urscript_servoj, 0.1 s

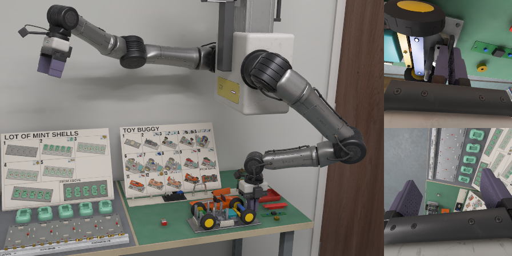R joints 92 -4 -55 43 58 -98 20, 703 20 1334, 29 11 -95, 34 -94 0, 94. L joints -54 10 -31 128 -20 -77 -58, 16 111 827, 0 0 -100, -100 -2 0, 6. Torso joints 486. Base. Camera 659 1392 1496, -29 -92 -25, -96 29 2
servoj([1.6089, -0.0774, -0.9605, 0.7436, 1.0080, -1.7044, 0.3506]) # right
rq_move(0) # right
servoj([-0.9362, 0.1678, -0.5424, 2.2330, -0.3437, -1.3450, -1.0067]) # left
rq_move(239) # left
set_torso([0.486])
set_base([0.000, 0.000, 0.0000])

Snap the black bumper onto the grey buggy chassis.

servoj([-0.9337, 0.1681, -0.5412, 2.2269, -0.3414, -1.3412, -1.0057]) # left
rq_move(255) # left
set_base([0.000, 0.000, -0.0001])
